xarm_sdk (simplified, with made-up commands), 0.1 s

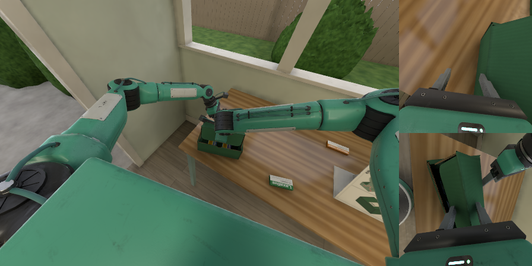R 544 62 158, 48 5 -88, 87 8 48, 49. L 702 104 84, 4 -50 -87, -100 -9 0, 70. Base. Camera 126 27 683, 57 21 -79, 35 -94 0
right.set_servo_cartesian([544.0, 61.9, 157.8, 151.4, -0.2, 95.1])
right.set_gripper_position(375)
left.set_servo_cartesian([701.7, 104.0, 83.8, 179.7, -30.1, -84.8])
left.set_gripper_position(543)
base.move(0.0, 0.0, 0.0)

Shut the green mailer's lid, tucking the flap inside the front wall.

right.set_servo_cartesian([547.5, 61.8, 156.8, 150.0, 0.3, 95.1])
right.set_gripper_position(365)
left.set_servo_cartesian([701.5, 103.9, 82.8, 179.8, -30.1, -84.9])
left.set_gripper_position(544)
